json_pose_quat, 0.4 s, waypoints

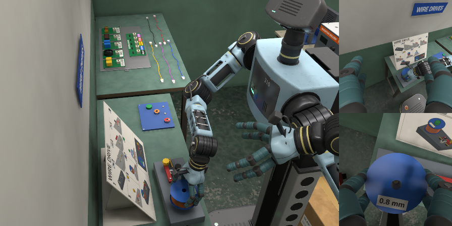R 401 134 111, 27 6 -96, 31 -95 3, 86, tips 21 -49 131, 19 53 132, -19 50 132, -19 -49 132. L 328 332 510, 74 -44 -51, -45 -89 10, 112, tips 19 66 131, 19 -66 131, -19 -66 131, -19 66 131. Base. Camera 596 837 1056, -15 -77 -62, -98 18 1
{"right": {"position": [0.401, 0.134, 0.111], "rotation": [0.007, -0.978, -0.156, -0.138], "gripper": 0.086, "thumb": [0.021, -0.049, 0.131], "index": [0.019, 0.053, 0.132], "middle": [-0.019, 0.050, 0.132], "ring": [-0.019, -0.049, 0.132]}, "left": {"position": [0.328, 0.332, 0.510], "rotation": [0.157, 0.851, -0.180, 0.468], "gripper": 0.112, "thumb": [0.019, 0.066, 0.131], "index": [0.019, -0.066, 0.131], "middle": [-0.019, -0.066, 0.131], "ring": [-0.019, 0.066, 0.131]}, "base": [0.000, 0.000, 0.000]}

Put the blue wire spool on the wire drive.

{"right": {"position": [0.400, 0.134, 0.080], "rotation": [0.008, -0.978, -0.156, -0.138], "gripper": 0.071, "thumb": [0.019, -0.001, 0.121], "index": [0.019, -0.022, 0.104], "middle": [-0.015, -0.022, 0.102], "ring": [-0.019, 0.022, 0.102]}, "left": {"rotation": [0.157, 0.850, -0.180, 0.469]}}
